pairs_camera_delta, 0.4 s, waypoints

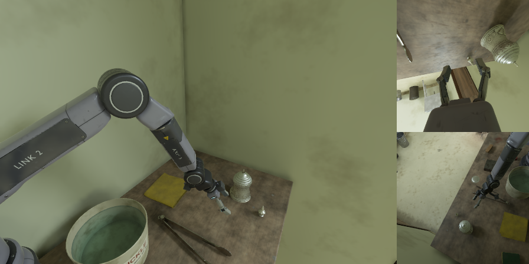R 94 239 629, 53 65 54, 1 -65 76, 55. Camera 1478, 0 -90 -44

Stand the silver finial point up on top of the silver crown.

position x=+111 y=+19 z=+30 rotation rx=-12.6 ry=-19.0 rz=-15.1
